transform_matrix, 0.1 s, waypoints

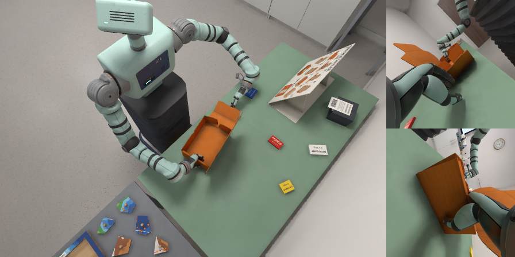R 483 -117 27, 38 28 -88, -27 95 18, 7, tips 12 31 103, 18 50 103, 3 49 104. L 391 279 28, 8 -41 -91, -18 89 -42, 29, tips 13 -19 104, 18 -60 106, 4 -60 105. Base. Camera 704 -329 1143, -31 27 -91, 72 69 -4
right matrix: -0.887 -0.270 0.375 0.483 -0.171 0.946 0.276 -0.117 -0.429 0.181 -0.885 0.027; gripper: 0.007; thumb: 0.012 0.031 0.103; index: 0.018 0.050 0.103; middle: 0.003 0.049 0.104
left matrix: -0.981 -0.177 0.084 0.391 -0.196 0.892 -0.407 0.279 -0.003 -0.416 -0.909 0.028; gripper: 0.029; thumb: 0.013 -0.019 0.104; index: 0.018 -0.060 0.106; middle: 0.004 -0.060 0.105
base: 0.000 0.000 0.000

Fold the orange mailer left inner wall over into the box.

right matrix: -0.883 -0.279 0.378 0.484 -0.174 0.941 0.289 -0.117 -0.437 0.190 -0.879 0.020; gripper: 0.001; thumb: 0.015 0.043 0.098; index: 0.017 0.049 0.103; middle: 0.004 0.046 0.103
left matrix: -0.980 -0.172 0.103 0.395 -0.200 0.839 -0.506 0.263 0.001 -0.516 -0.857 0.031; gripper: 0.055; thumb: 0.013 -0.006 0.104; index: 0.017 -0.072 0.106; middle: 0.003 -0.078 0.105
